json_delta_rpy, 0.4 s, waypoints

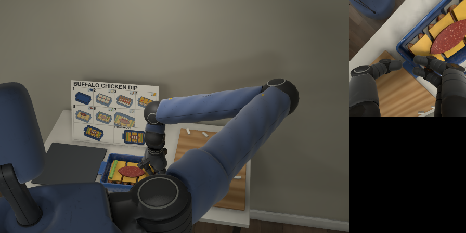R 578 -332 82, 5 1 -100, 94 34 5, 24, tips 0 -24 158, 15 22 160, -15 22 160. Camera -334 -163 1332, 69 -19 -70, -28 -96 -2

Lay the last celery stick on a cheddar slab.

{"arm": {"position": {"x": -63.8, "y": -94.1, "z": 0.6}, "rotation": {"roll": -0.8, "pitch": 2.0, "yaw": -26.0}, "thumb": {"thumb_x": 0.0, "thumb_y": 0.1, "thumb_z": 0.5}, "index": {"index_x": 0.0, "index_y": -0.4, "index_z": 0.2}, "middle": {"middle_x": 0.0, "middle_y": 0.1, "middle_z": -0.1}}}
